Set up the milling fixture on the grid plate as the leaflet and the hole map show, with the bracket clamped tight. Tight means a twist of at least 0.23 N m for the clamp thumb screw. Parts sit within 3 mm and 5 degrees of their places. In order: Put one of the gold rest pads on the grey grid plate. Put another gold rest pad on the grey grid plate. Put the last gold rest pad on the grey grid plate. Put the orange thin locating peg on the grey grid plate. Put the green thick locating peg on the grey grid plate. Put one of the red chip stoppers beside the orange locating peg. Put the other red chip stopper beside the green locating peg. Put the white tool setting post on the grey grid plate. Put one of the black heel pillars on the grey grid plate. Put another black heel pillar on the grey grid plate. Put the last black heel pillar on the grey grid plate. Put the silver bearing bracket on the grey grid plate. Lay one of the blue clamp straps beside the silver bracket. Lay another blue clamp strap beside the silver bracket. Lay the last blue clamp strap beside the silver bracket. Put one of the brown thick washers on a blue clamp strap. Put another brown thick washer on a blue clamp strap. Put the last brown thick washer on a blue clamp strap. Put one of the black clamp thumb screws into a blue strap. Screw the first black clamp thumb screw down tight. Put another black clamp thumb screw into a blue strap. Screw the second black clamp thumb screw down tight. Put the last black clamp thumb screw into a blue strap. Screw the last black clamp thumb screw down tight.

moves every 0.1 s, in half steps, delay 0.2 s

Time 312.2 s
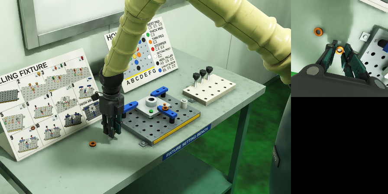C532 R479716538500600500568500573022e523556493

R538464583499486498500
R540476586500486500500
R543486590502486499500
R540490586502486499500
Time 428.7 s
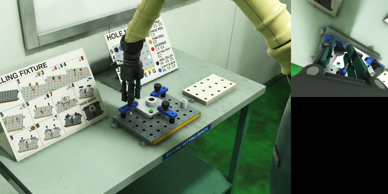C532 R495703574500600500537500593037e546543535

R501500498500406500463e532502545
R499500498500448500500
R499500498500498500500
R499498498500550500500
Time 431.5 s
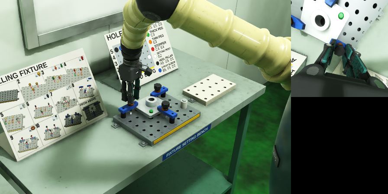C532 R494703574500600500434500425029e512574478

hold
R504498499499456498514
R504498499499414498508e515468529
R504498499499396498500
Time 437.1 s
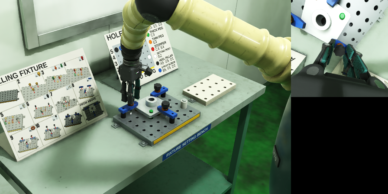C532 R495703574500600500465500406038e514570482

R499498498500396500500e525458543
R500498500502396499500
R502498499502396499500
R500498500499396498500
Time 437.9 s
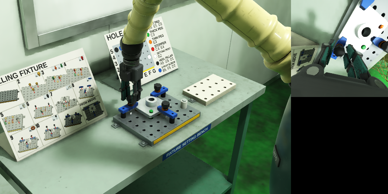C532 R495704574501600500589500455038e525554501

R500498500500398500500
R500498500500396500500
R500498500500396500500
R502500499500398500500
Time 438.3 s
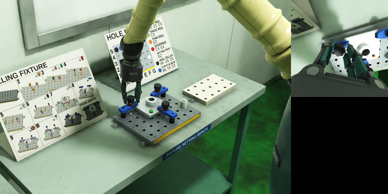C532 R495703574500600500595500530038e533548515

R501500498502398499500
R499498498502398499500
R499498498499398498500
R500498500500398500500
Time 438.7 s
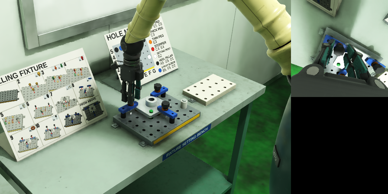C532 R495704574500600500547500588038e542544529

R502500499500406500462
R499500498500448500500
R499498498500498500500
R499500498500548500500
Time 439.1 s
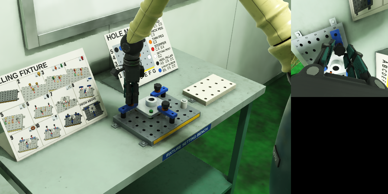C532 R495703574500600500474500597034e550543542

R499500498500586500500e464500448
R499500498500602500500
R499500498500602500500
R500500500500602500500
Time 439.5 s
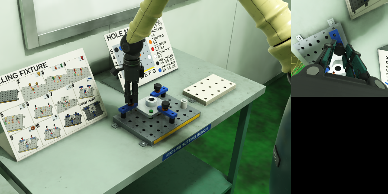C532 R495703574500600500501500600030e547543537

R500500500500602500500
R500500500500602500500e455516430
R501500502500602500500
R501500502502602499500
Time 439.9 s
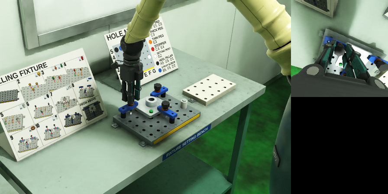C532 R495704573500600500570500572030e539545525

R501500502502602499500
R501500502502600499500
R502500501502602499500
R502500501502602499500
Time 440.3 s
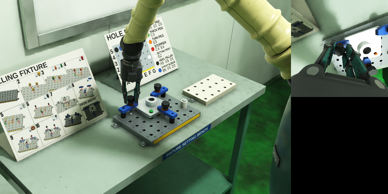C532 R495704573500600500600500504030e530549511

R502500501500602500500
R502500501500600500500e463546436
R502500501501602498500
R502500501501602498500
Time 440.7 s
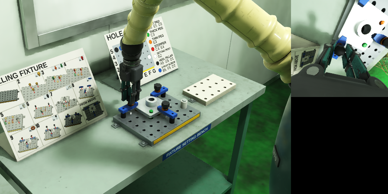C532 R494704573500600500575500434030e523556498

R504500501499600498500
R504500501500600500500e474544453
R504500501500602500500
R504500499499602498500
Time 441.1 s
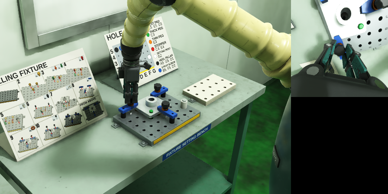C532 R494704574500600500509500400029e516566486

R504500499499596498500e482542466
R504500499499560498500
hold
R504498499500502500500
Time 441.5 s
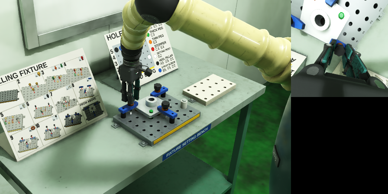C532 R494704574500600501439500421029e512575478

hold
hold
R504498499499456498515
R504498499499414498508e512470528
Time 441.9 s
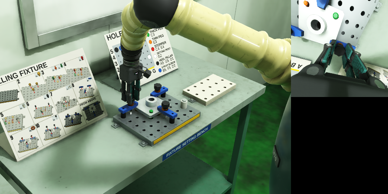C532 R494704574500600501432501427029e512576477

R502500499499398498500
R502500499500396500500
R499498498500394500500e524458541
R501498498500396500500
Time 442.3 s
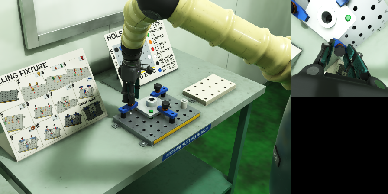C532 R495704574500600500484500401038e515568484

R499500498499396498500
R500498500500398500500
R500498500500396500500e530460554
R502498499500396500500
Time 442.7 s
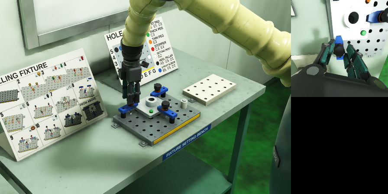C532 R495704574501600500558500419038e521559495

R500498500502396499500
R500500500500398500500
R500500500500398500500
R500498500500398500500
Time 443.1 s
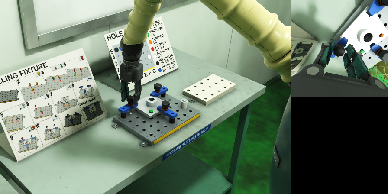C532 R495704574500600501599500483038e528551508

R501498498500398500500
R501498498500398500500
R500498500502398499500e535486555
R500500500502396499500
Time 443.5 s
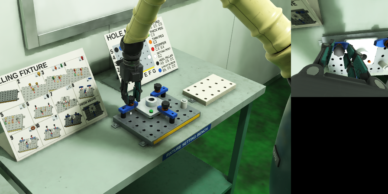C532 R495704574500600500587500548038e535547519

R499500498500396500500
R501500498499398498500
R502498499500398500500
R499498498500406500462
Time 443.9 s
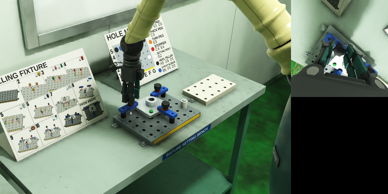C532 R495704574500600500519500598038e545544535

R499500498500448500500
R500498500500498500500
R499500498500550500500
R499500498500586500500e464502446
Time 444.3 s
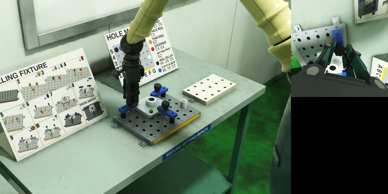C532 R495704574500600500468500595030e550544542

R499500498500600500500
R499500498500602500500
R500500500500602500500
R500500500500602500500
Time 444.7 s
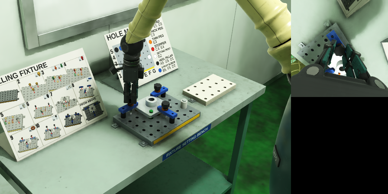C532 R495704574500600500529500596030e542544530

R500500500500602500500
R500500500500602500500e457522431
R501500502500600500500
R501500502500600500500
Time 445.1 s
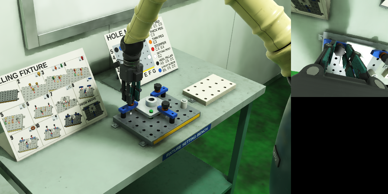C532 R495704573500600500582500557030e536546520

R502500501500602500500
R502500501502602499500
R502500501502602499500e457540429
R502500501502602499500
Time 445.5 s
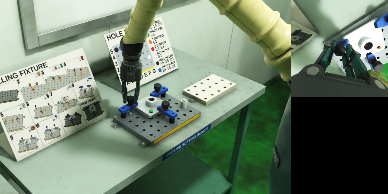C532 R495704573500600499597500476029e526553503

R502500501502602499500
R502500501500600500500e466548441
R502500501499600498500
R502500499501602498500
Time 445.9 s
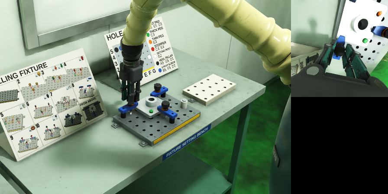C532 R494704573500600500561500421029e520560494

R502500499501602498500
R502500499500602500500e478544459
R504500499500602500500
R504500499500594500500
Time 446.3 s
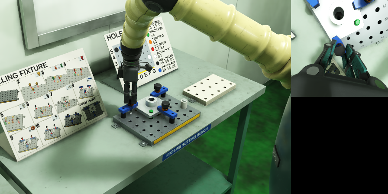C532 R494704574500600500490500401029e515569483

R504500499500560500500e488526481
hold
hold
R502498499499500498500
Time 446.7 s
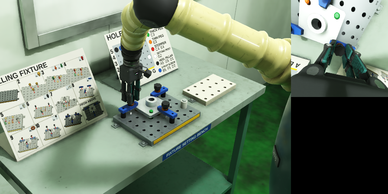C532 R494704574500600500433500426029e511576477

hold
hold
R502498499500456500514
R502498499500414500508
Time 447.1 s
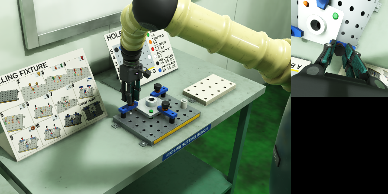C532 R494704574500600500432500427029e511577476

R502498499502398499500e518462532
R502500499501396498500
R499500498499396498500e521462538
R500498500500396500500
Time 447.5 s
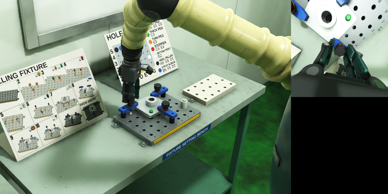C532 R495704574500600500475500403038e513571481

R500498500500396500500
R502498499500396500500e527460549
R500500500500396500500
R499498498500398500500
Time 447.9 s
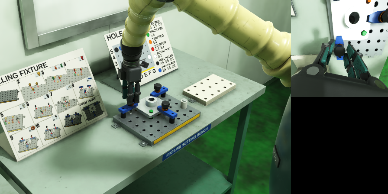C532 R495704574500600500559500419038e520560493

R499498498500398500500
R502498499500398500500
R500498500502396499500
R500500500502396499500
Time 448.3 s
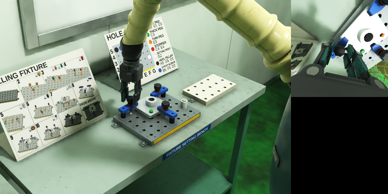C532 R495704574500600500596500473038e526554503

R501500498499398498500
R502498499499398498500e536482558
R500498500500398500500
R499498498500398500500
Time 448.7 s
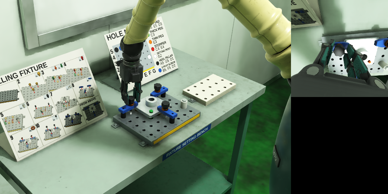C532 R495704574501600500582499557038e536546520

R501500498500398500500
R502500499500398500500
R500500500500398500500
R499498498500406500462
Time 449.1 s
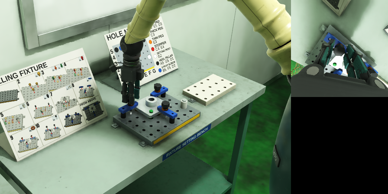C532 R495704574500600500529500596038e542544530

R499498498500446500500
R500498500500496500500e497500497
R501498498500550500500
R501498498500586500500
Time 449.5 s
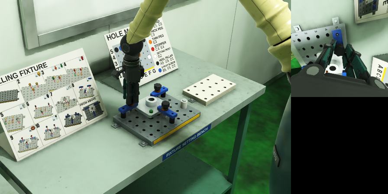C532 R495704574500600500468500595030e548544540

R501498498500600500500
R502498499500602500500
R502498499500604500500
R502498499499604498500
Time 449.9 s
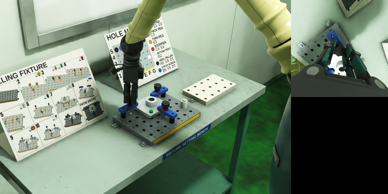C532 R495704574500600500528500596029e542544530

R502498499499602498500
R502498499502602499500e453524424
R502498499502602499500
R502498499501604498500
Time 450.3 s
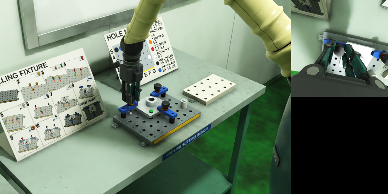C532 R495704574500600500586500550029e533548516

R502498499499604498500
R502498499499602498500
R502498499501602498500e456544427
R502498499501602498500
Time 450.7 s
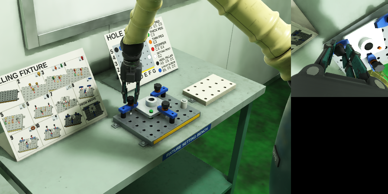C532 R495704574500600500599500485029e527552506

R502498499501600498500e462550434
R502498499499602498500
R502498499499602498500e469550444
R502498499499600498500
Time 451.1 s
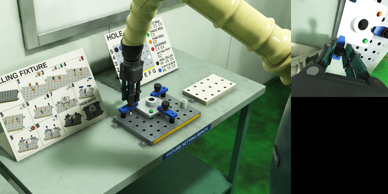C532 R495704574500600500554500416029e518563490

R502498499499600498500
R502498499500602500500e476546459
R502498499500602500500
R502498499500596500500
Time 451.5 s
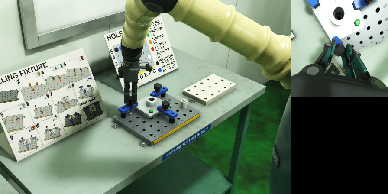C532 R495704574500600500490500400029e514570483

R502498499500560500500e491526482
R502498499500522500500
hold
hold
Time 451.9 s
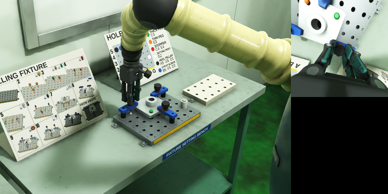C532 R495704574500600500433500426029e511577476

R502498499500502500514
R502498499500496500508
R502498499499460498500
R499500498499418498500e511472524
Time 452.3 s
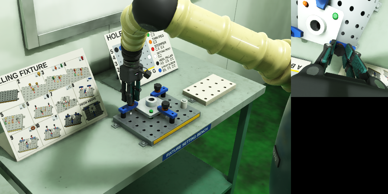C532 R495704574500600500431500427036e511578476

R500500500500398500500
R500500500500396500500e518460534
R502498499500396500500
R500498500500396500500
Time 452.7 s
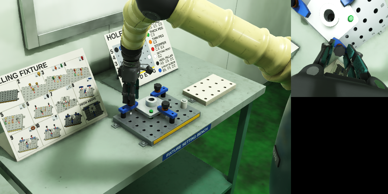C532 R495704574500600500493500400037e514570482

R500498500500396500500e525458543
R500498500500396500500
R501498498500396500500
R501498498502396499500
